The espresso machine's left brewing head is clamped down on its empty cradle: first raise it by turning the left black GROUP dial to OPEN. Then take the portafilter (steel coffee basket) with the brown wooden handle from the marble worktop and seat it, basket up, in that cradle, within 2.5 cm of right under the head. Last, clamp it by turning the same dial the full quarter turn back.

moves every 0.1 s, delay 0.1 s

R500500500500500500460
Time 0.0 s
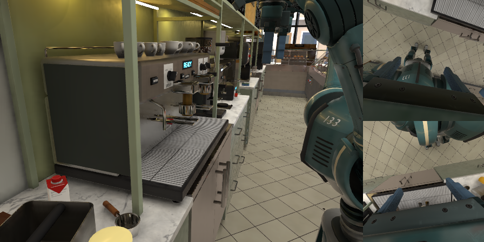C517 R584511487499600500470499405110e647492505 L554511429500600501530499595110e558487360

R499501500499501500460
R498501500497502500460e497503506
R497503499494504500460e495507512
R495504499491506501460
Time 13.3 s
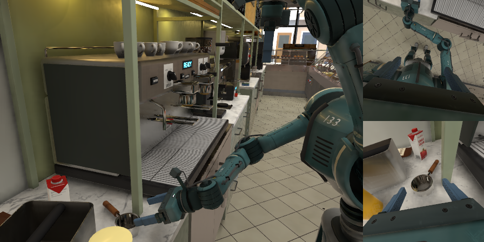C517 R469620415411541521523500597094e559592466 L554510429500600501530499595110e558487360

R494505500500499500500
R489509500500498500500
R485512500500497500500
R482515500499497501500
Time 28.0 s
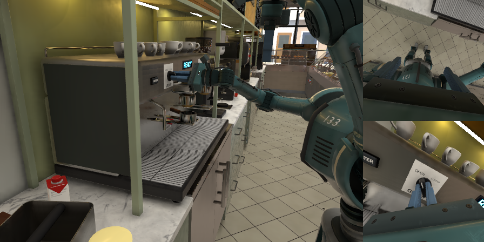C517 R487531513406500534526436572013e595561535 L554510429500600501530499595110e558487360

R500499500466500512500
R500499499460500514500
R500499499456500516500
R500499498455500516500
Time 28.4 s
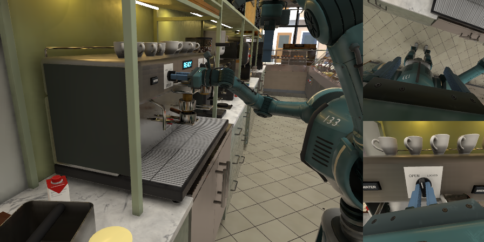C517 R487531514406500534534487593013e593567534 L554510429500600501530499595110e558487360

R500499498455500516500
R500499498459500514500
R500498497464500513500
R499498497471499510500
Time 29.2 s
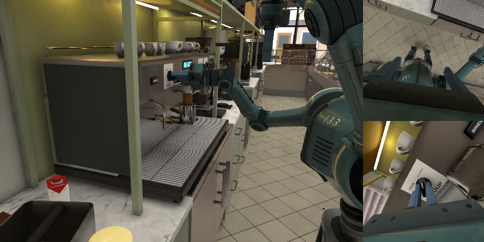C517 R487531514406500535525571566013e586581526 L554510429500600501530499595110e558487360

hold
hold
R500500499500500500500 L500499499
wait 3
R500500499500500500521
hold
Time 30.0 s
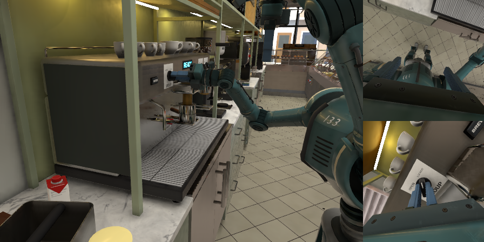C517 R487531514406500535525571566013e587580526 L554510429500600501530499595110e558487360

hold
hold
hold
R503499498499500500500
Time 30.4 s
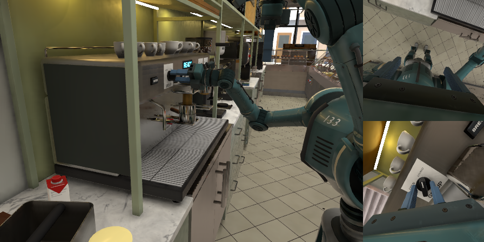C517 R487531514406500535524571566034e586580526 L554510429500600501530499595110e558487360

R508498495498499501500
R517499492498499501500
R526500490
R534500488
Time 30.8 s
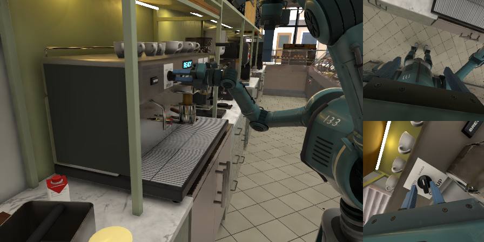C517 R491531512406500534523573565034e588581527 L554510429500600501530499595110e558487360

R538500486500500500526
R538500487
R533501488
R524501491
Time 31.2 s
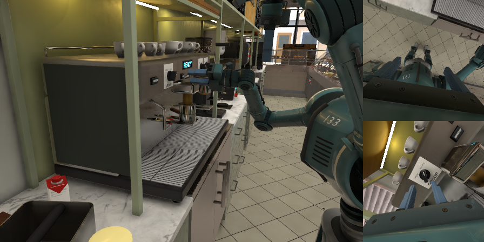C517 R507531506406499534523573565045e594582530 L554510429500600501530499595110e558487360

R515500495
R507500497
R502500499
hold
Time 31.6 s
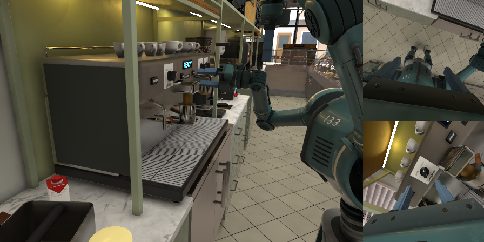C517 R514531503406500534523573565060e596581532 L554510429500600501530499595110e558487360

hold
hold
hold
hold
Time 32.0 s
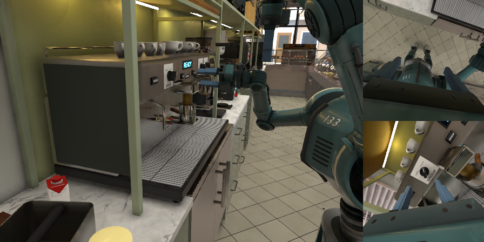C517 R514531503406500534523573565060e596581532 L554510429500600501530499595110e558487360

hold
hold
hold
hold
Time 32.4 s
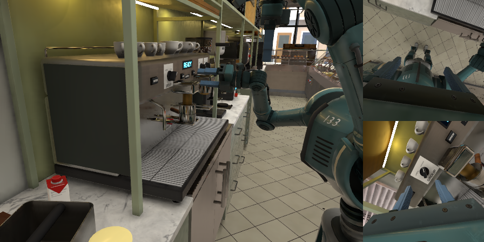C517 R514531503406500534523573565060e596581532 L554510429500600501530499595110e558487360

done
